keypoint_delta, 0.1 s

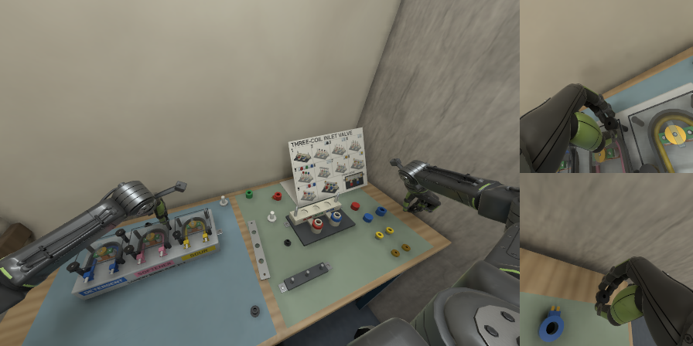R 599 535 459, 0 100 -1, 100 0 5, 18, tips 15 29 124, 23 62 125, 6 61 125, -10 40 61, -21 40 55. L -335 487 379, 0 100 0, 53 0 -85, 16, tips 15 -29 124, 24 -61 126, 6 -60 125, -10 -43 56, -22 -42 51. Base. Camera 1454, 0 61 79, 100 0 0

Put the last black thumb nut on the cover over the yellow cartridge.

R440488498516499495483499506t500511497i499495499m500495498r500500498l501500499 L500500500491500513507500488t502487497i498510497m500502499r500500500l501501501 B500500500
